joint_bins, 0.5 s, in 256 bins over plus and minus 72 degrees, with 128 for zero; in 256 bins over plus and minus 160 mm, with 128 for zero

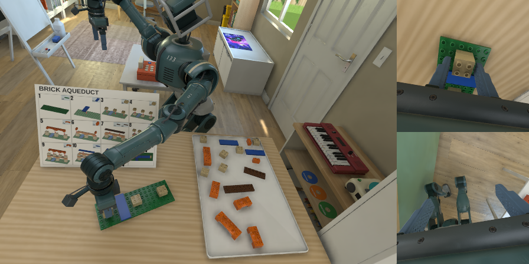R joints 149 47 -117 108 -48 98 -126, 359 -211 1074, 0 0 -100, 0 -100 0, 110. L joints 89 37 -83 21 -96 93 -21, 589 501 842, -1 -1 -100, -9 -100 1, 42. Torso joints 266. Base. Camera 645 894 1526, -52 -54 -66, -80 57 17

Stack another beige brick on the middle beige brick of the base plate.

128 128 128 128 128 128 128 255 133 140 128 149 128 135 134 98 128 128 128 128
